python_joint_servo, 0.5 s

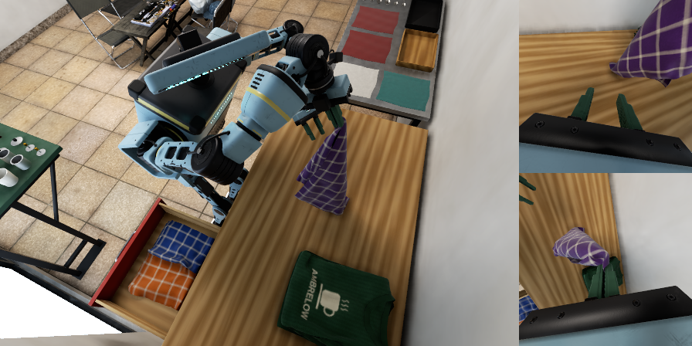R joints 143 12 -75 71 85 -104 -34, 562 -51 1319, 50 1 -87, 87 3 50, 2. L joints 103 65 -96 136 29 -47 63, 485 172 970, 69 -42 -58, -52 -86 0, 42. Torso joints 436. Base. Camera 588 -547 1852, -25 44 -86, 91 41 -5
right.servo_j([2.502, 0.207, -1.307, 1.236, 1.490, -1.811, -0.585])
right.gripper.move(0.002)
left.servo_j([1.796, 1.132, -1.670, 2.371, 0.514, -0.818, 1.097])
left.gripper.move(0.042)
torso.move(0.436)
base.move(0.000, 0.000, 0.000)

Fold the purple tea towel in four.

right.servo_j([2.648, 0.078, -1.300, 0.975, 1.522, -1.861, -0.698])
right.gripper.move(0.000)
left.servo_j([1.755, 1.131, -1.669, 2.382, 0.433, -0.764, 1.104])
left.gripper.move(0.041)
